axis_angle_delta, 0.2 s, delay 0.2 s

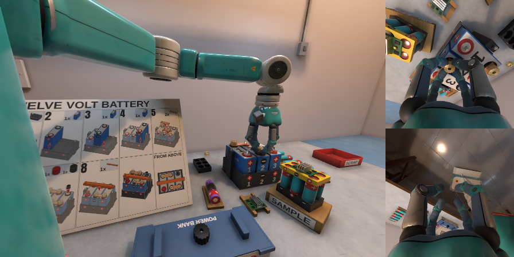R 351 -375 283, -1 0 -100, -82 58 0, 31, tips 0 -23 124, 22 0 123, 0 22 123, -22 0 123. L 544 185 120, 0 0 -100, -79 61 0, 17, tips 0 15 123, 15 0 123, 0 -16 122, -15 0 123. Base. Head 46 14. Camera 142 67 275, 67 70 -25, 72 -70 0

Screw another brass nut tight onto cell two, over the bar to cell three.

right position: -0.1 0.0 0.0; thumb: 0.0 0.0 0.0; index: 0.0 0.0 0.0; middle: 0.0 0.0 0.0; ring: 0.0 0.0 0.0
left position: 0.0 -0.1 0.2; rotation: -0.20 -0.44 0.88 0.4; gripper: 0.1; thumb: 0.0 -0.9 -0.4; index: -1.2 0.1 -0.6; middle: 0.0 1.0 -0.5; ring: 1.1 0.1 -0.6
base: 0.0 0.0 0.0
